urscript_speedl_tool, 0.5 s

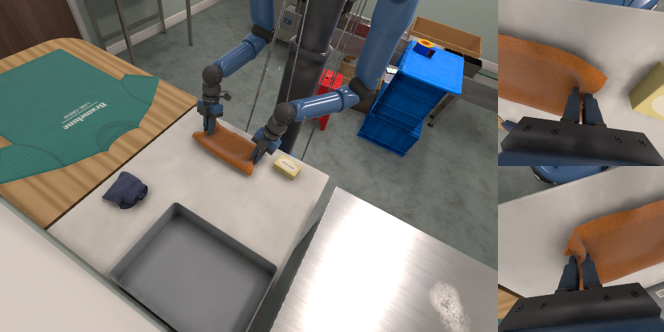R -78 778 746, -3 93 -36, 81 -19 -55, 13. L 112 778 617, -33 93 -16, 81 19 -55, 12. Base. Camera 800, 9 80 59, 99 -11 0

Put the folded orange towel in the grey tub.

speedl(in_tool([-0.050, 0.019, -0.065, 0.00, -0.01, 0.00]), a=5) # right
rq_move(237) # right
speedl(in_tool([-0.050, -0.010, -0.065, 0.00, 0.00, 0.00]), a=5) # left
rq_move(240) # left
set_base([0.000, 0.000, 0.000])
